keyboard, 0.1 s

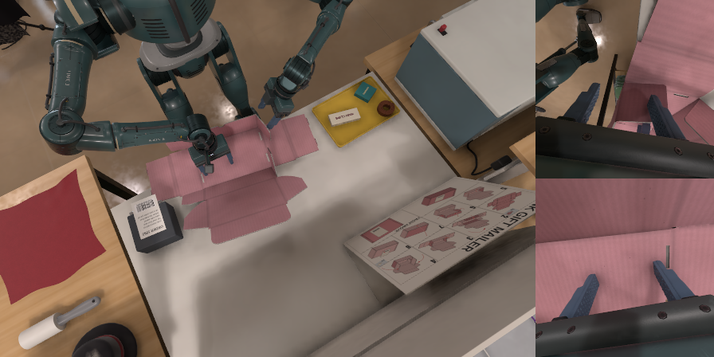R -202 950 351, 7 99 -15, -90 0 -43, 80. L -44 908 507, -45 88 -16, 32 -1 -95, 70. Base. Camera 1826, -4 95 31, 100 4 0

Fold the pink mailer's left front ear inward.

L> a13 s3
